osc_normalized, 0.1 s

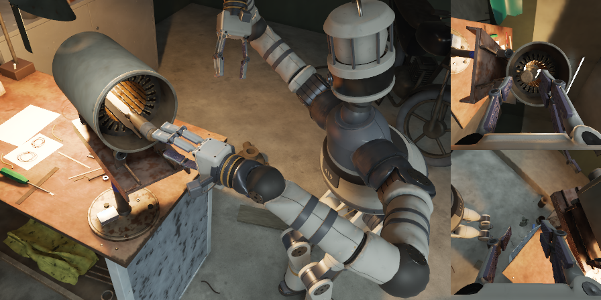R 349 -180 384, 22 56 -80, 97 -7 22, 55. L 565 55 374, 59 -80 -12, 15 -3 99, 52. Camera 660 645 885, -26 -70 -66, -95 31 4

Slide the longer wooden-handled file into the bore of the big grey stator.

[0.000, 0.000, 0.000, 0.000, 0.000, 0.000, 0.08, -0.090, 0.099, 0.008, 0.000, 0.000, 0.000, 0.13]
